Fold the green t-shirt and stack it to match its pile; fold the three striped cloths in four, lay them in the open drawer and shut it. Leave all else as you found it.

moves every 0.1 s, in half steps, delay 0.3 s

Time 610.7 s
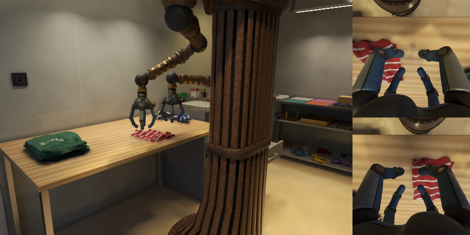C514 R493603672500600500400500499059t500461679i539500679m500540679r461500679e592536704 L448603626500600500501500400059t500540679i540500679m500460679r460500679e535478644

Re502542445
R500498497e501538444
Re499536443
Re496534443
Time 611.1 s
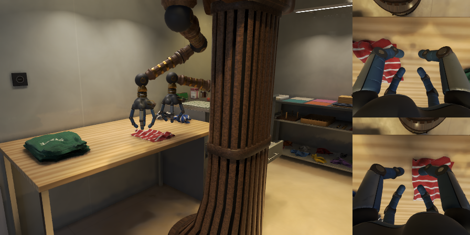C514 R493603672500600499400500499059t500461679i539500679m500540679r461500679e594547692 L448603626500600500501500400059t500540679i540500679m500460679r460500679e535478644

Re494534442
Re493530441
Re490528441
Re487526442
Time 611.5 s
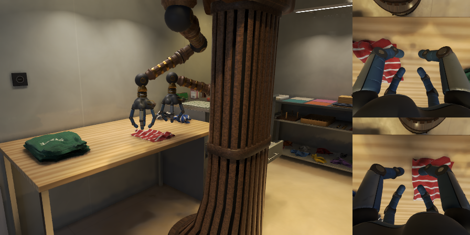C514 R493603672500600500400500499059t500461679i539500679m500540679r461500679e594555679 L448603626500600500501500400059t500540679i540500679m500460679r460500679e535478644

Re487524442
Re484520442
Re484518442
Re482518443
